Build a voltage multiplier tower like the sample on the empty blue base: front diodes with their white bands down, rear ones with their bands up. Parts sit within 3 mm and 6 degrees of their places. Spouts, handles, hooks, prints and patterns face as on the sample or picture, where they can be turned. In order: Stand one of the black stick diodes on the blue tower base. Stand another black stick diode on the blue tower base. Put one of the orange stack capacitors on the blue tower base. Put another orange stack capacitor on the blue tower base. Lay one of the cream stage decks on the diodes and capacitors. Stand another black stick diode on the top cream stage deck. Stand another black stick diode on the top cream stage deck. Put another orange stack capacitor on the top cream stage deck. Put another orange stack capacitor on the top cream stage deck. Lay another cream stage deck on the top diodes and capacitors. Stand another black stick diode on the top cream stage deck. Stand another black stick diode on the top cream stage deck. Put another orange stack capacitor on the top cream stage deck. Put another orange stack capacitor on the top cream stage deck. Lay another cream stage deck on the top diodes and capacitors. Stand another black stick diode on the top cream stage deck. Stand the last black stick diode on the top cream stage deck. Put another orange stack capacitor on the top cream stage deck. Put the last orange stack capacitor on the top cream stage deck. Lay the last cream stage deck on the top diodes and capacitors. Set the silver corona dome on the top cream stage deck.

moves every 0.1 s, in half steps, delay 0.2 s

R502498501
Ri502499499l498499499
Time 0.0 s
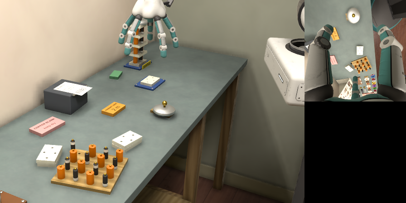C525 R506597552500600500493500400158t500410647i585472647m553573647r447573647l415472647e587477528

Ri510497495l490497495
Ri519494489l481494489
Ri518494489l482494489
Ri516495489l484495489
Ri511496491l489496491
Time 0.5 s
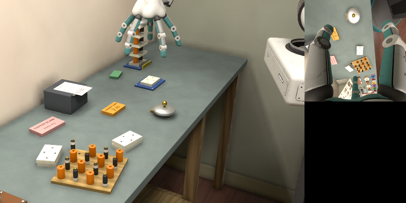C525 R506597552500600500493500400158t500410647i598468640m553573647r447573647l402468640e587477528

Ri507498494l493498494
hold
hold
R500502497500504500500t500504500m498497500r502497500
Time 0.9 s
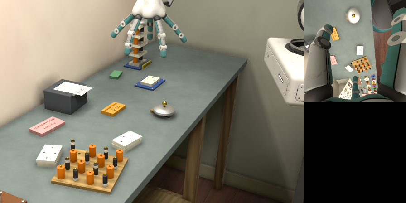C525 R506597552500600500493500400158t500410647i612464630m553573647r447573647l388464630e587477528

R494508492500510500500t500507500m496494500r504494500
R488514487500518500500t500510500m494492500r506492500
R481518482500524500500t500510500m494492500r506492500
R478520479500526500500t500508500m494492500r506492500
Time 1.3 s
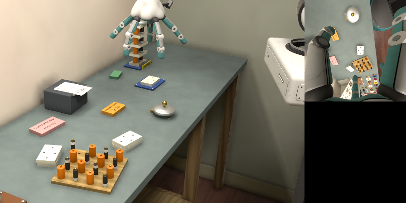C525 R505599551500600500488500401152t500416647i612464629m549568647r451568647l388464629e586477528

R478522479499526502500t500506500m494492500r506492500
R478520479500526503500t500505500m494491500r506491500
R480520478500526500500t500506500m494491500r506491500
R478522479500528500500t500507500m494491500r506491500
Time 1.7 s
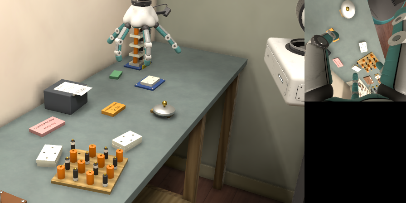C525 R500603546500600500469500405128t500426647i612464629m542558647r458558647l388464629e580480528

R477522481500528500500t500507500m493491500r507491500
R480522480499526502500t500508500m493491500r507491500
R480520480499526502500t500508500m493491500r507491500
R478520479500526500500t500508500m493491500r507491500
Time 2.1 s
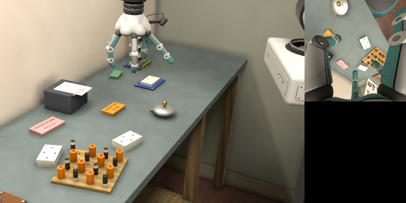C525 R494608541501600500450501414105t500435647i612464629m534547647r466547647l388464629e574483527

R478522479500526500500t500508500m493491500r507491500
R478522479500528500500t500509500m493490500r507491500
R478522479499528502500t500510500m493490500r507490500
R478520479500526503500t500510500m493490500r507490500
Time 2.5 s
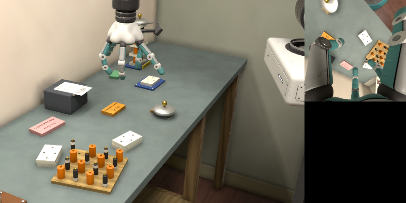C525 R489614537501600500433500426080t500445647i612464629m526536647r474536647l388464629e569487526

R480520480500526500500t500510499m493491499r507490499
R478520479500526500500t500511499m493491499r507490499
R478522479500526500500t500511500m493491500r507491500
R478522479499528502500t500511500m496494500r503496500
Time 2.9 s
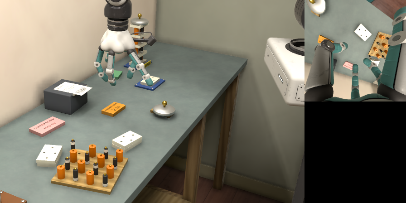C525 R484618532501600500419501441052t500458647i612464629m518525647r482524647l388464629e563491525

R480520480499528502500t500511500m497496500r503496500
R480520480500526500500t500511500m498496500r502496500
R478520479500526500500t500511500
R478522479500526500500t500507497i499500502m495493497r505493497l501500502
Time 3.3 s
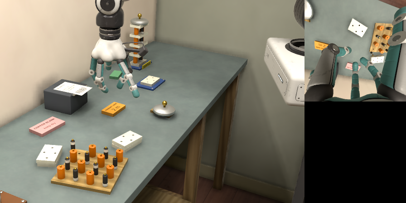C525 R479623527500600500409500459031t500472647i612464629m512517647r487518647l388464629e558495523

R478522479500526503500t500501500i501500500m499499500r501499500l499500500
R477522481500526503500t500501501r500501500
R480520480500528500500t500506498i499500501m498497498r503497498l501500501
R480520480500528500500t500500501i500500499m501501500r499501500l500500499
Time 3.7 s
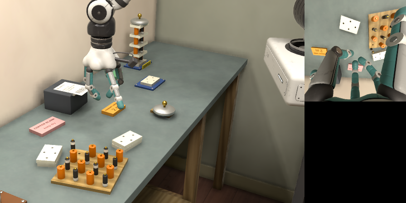C525 R474629522500600500403500478019t500480646i612464630m510513646r490513646l388464630e553501521

R477520481499526502500t500500501
R478522479499526502500
R480522480500526500500
R480522480500526500500i502499498l498499498
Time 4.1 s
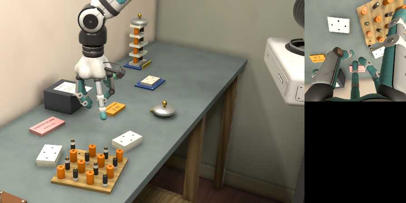C525 R468634518500600500400500498019t500481647i610464632m510514646r490514646l390464632e549506519

R480522480499528502500i502499498l498499498
R478520479499528502500
R477520481500526500500i504499496l496499496
R479522482500526500500
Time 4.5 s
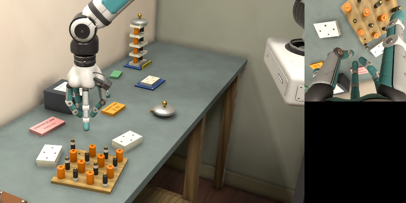C525 R463639513500600500402500519020t500482647i608465633m511514646r489515646l392465633e544513516

R480524480499526502500i503499498l497499498
R481522482499526502500
R481522482502526501500i504499496l496499496
R485522487502522501500i503499497l497499497
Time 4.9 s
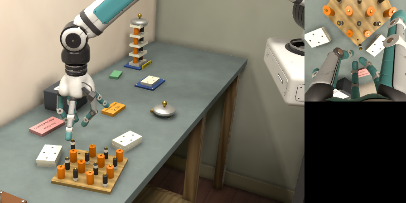C525 R458644508500600500408500538020t500482647i610464632m511514646r489515646l390464632e541520514

R492518494500514500500
R498510499499506502500
hold
R502498501
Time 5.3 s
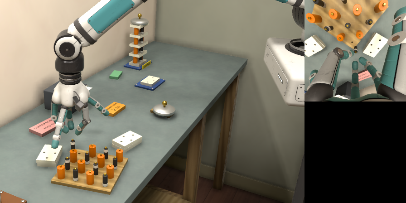C525 R455649506501600500414500551020t500482647i613464629m511514646r489515646l387464629e538527512

R502498501500500500500
hold
hold
hold
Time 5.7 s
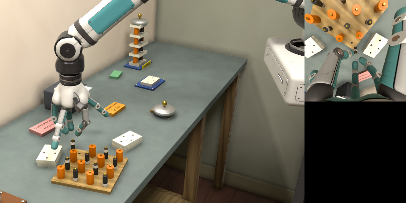C525 R455649506500600500414500551020t500482647i613464629m511514646r489515646l387463629e538527512

R503496503
R505494504
hold
hold
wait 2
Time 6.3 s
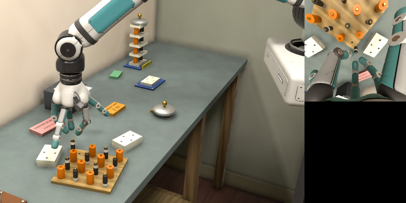C525 R455649506500600500414500551020t500482647i613464629m511514646r489515646l387463629e538526512

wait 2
R502510501
R499522502
R499534502
R502538501
R503532503
